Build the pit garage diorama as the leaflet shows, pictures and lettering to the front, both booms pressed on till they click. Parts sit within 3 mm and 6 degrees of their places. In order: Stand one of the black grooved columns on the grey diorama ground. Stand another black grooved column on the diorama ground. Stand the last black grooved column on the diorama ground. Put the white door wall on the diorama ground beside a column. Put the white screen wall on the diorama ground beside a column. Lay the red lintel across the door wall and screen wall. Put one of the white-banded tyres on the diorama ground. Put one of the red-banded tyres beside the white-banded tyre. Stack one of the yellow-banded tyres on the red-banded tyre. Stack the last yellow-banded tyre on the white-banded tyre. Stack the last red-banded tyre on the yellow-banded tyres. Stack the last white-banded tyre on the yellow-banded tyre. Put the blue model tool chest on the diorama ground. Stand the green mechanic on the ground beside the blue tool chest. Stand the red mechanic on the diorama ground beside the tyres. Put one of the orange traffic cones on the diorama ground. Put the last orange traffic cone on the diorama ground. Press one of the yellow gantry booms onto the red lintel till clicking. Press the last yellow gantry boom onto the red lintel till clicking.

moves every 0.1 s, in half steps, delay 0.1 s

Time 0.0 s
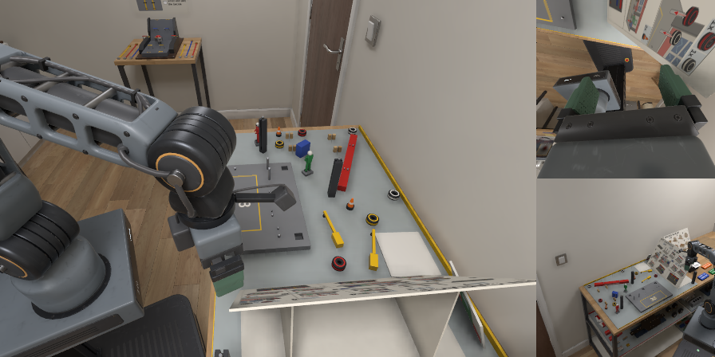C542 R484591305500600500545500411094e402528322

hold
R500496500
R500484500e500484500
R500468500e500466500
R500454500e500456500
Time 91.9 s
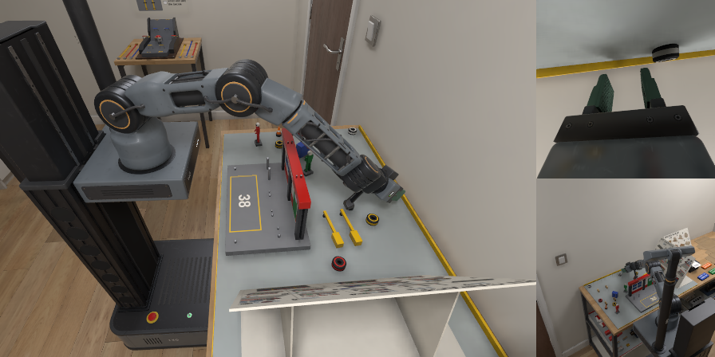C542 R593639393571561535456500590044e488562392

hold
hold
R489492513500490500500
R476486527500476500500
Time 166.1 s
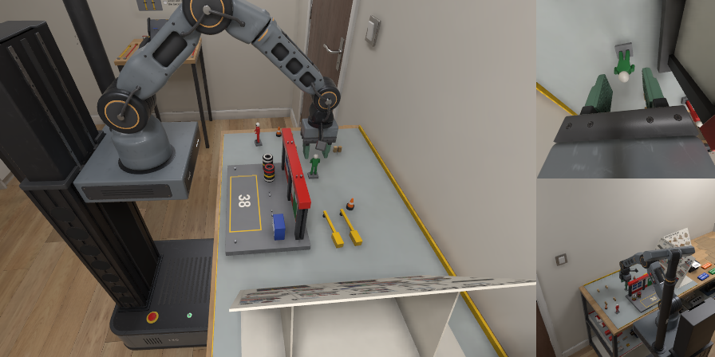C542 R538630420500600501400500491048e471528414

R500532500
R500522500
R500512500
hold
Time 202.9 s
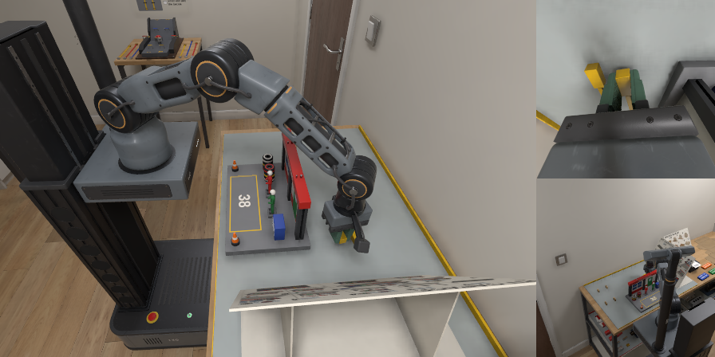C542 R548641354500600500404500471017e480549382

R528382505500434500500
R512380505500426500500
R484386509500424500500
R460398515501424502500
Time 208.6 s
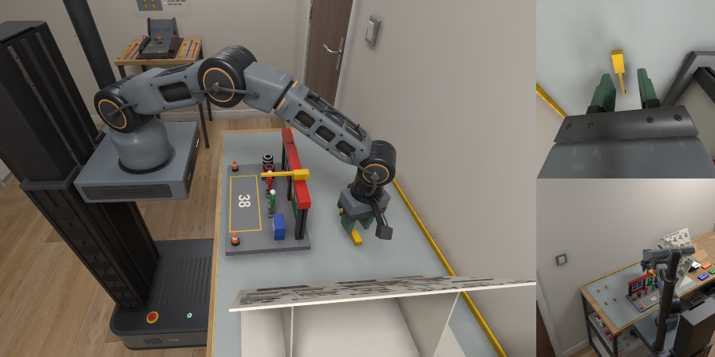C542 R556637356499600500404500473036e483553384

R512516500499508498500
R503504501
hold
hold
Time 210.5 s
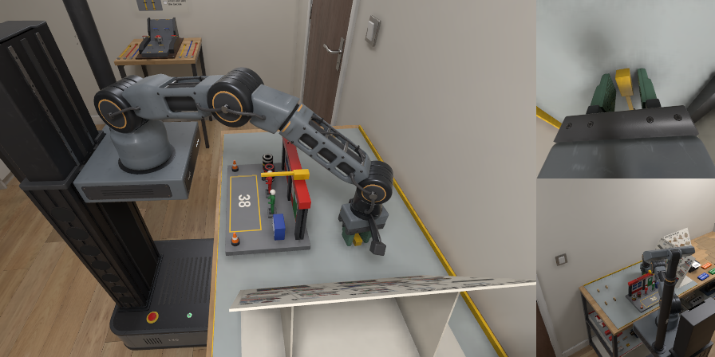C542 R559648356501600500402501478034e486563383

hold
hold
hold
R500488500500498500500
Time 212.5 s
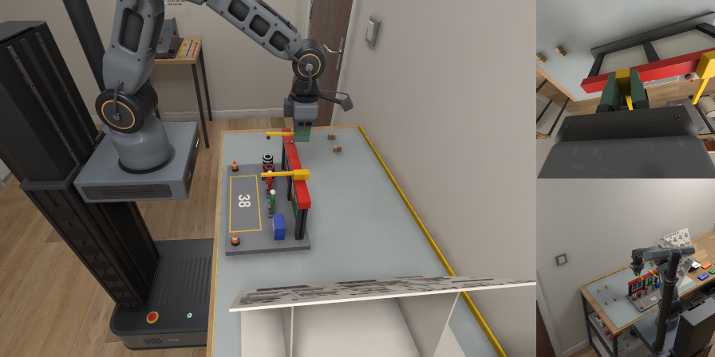C542 R522601403501600500504500400017e447510407

R485506506
hold
hold
hold
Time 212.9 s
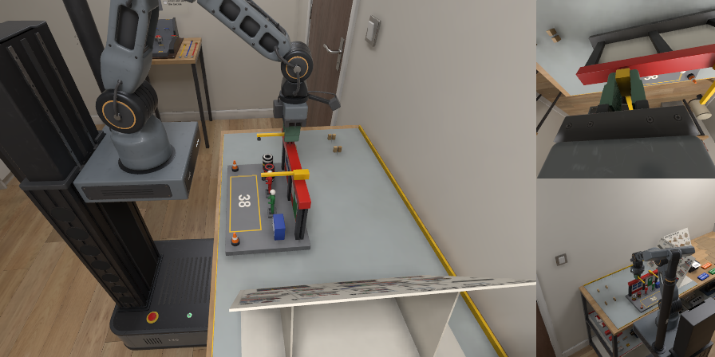C542 R517603405500600500510500400017e445509408

R503502501
R503506501
R500510500499500498500
R500512500
R500510500
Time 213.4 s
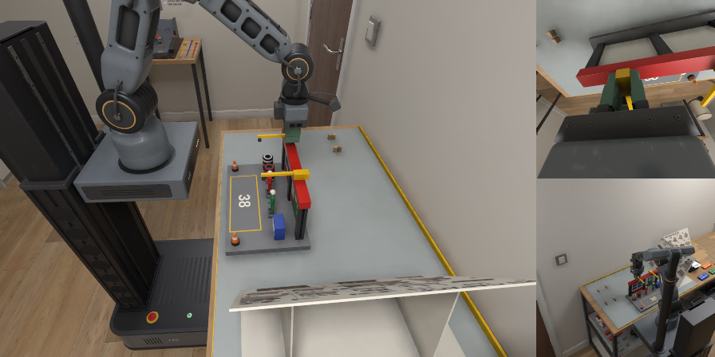C542 R518604405501600500510500400017e445509408

R500512500
R500512500
R500510500
R500510500
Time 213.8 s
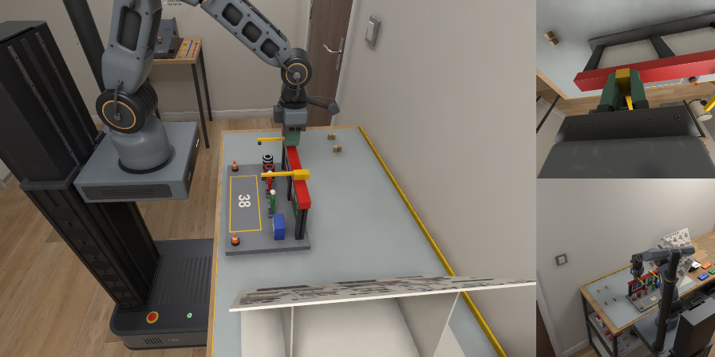C542 R518607405501600500510500400017e447510408

R499514498
R499516498
R498514501
R500508500
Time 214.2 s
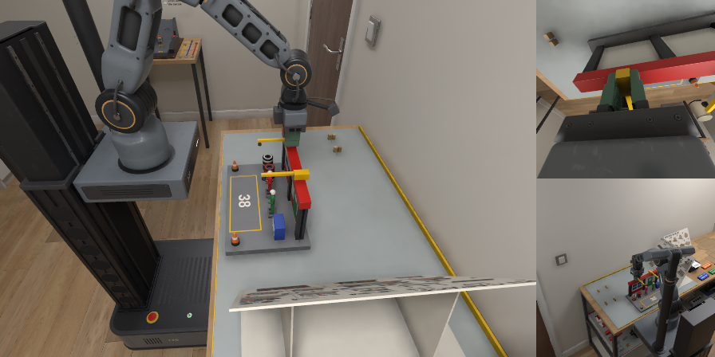C542 R518607405501600500510500400017e447510408

R500504500
R500502500
hold
hold
R500502500500500500525
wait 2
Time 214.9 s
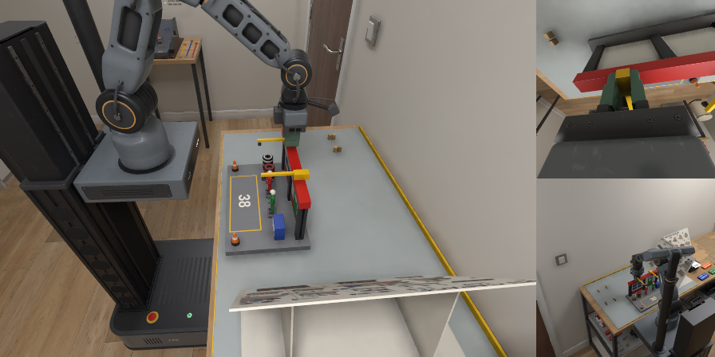C542 R518607405501600500510500400017e447510408

hold
hold
hold
hold
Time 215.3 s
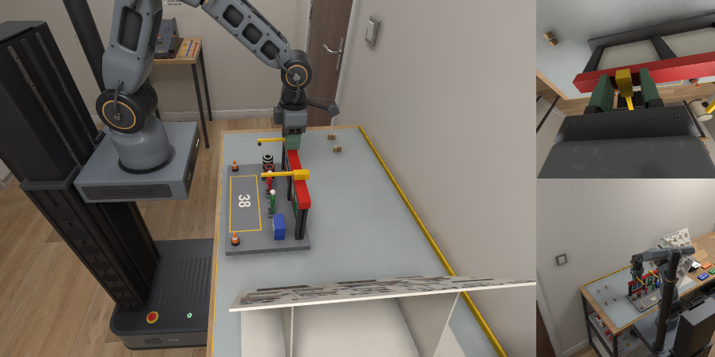C542 R517608405501600500510500400042e447510408

hold
R500490500
R500474500
R495454498
R487438498
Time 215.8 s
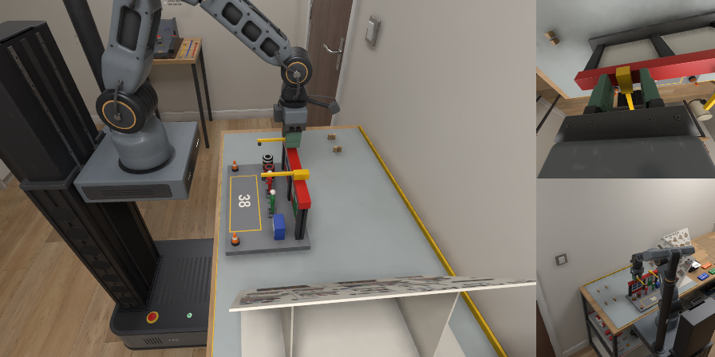C542 R517605405501600500510500400042e446509408

R477426499
R469420501
R470428503
R479448503
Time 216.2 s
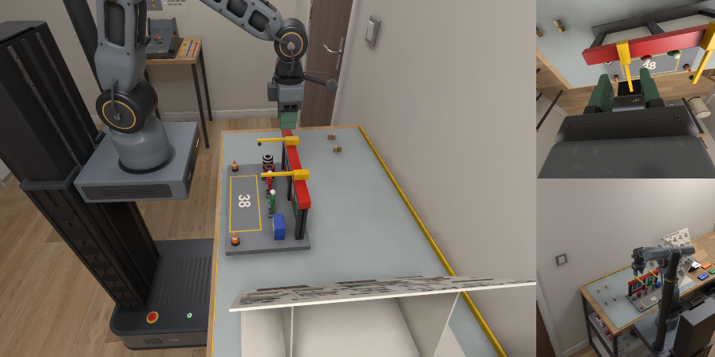C542 R513590405501600500510500400042e435505408

R489470501
R496488500
hold
hold
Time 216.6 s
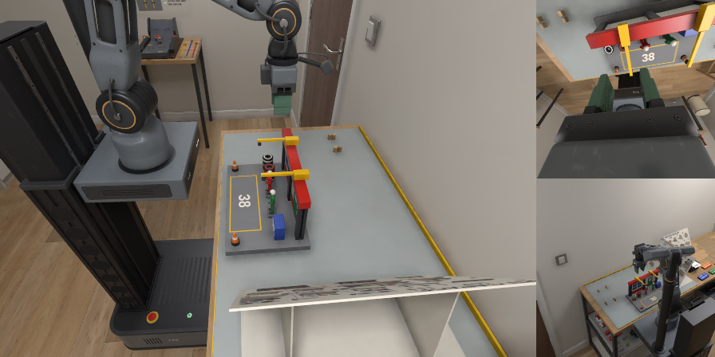C542 R510582406501600500510500400042e429504408

hold
hold
hold
hold
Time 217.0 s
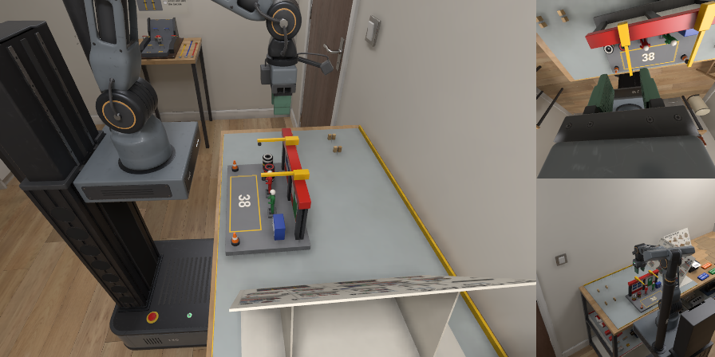C542 R510582406501600500510500400042e429504408

hold
hold
hold
hold
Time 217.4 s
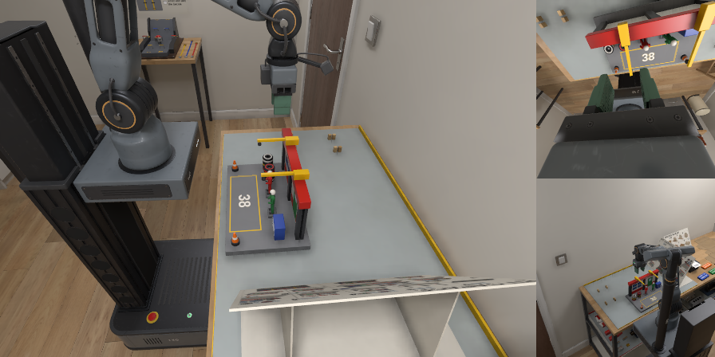C542 R510582406501600500510500400042e429504408

done
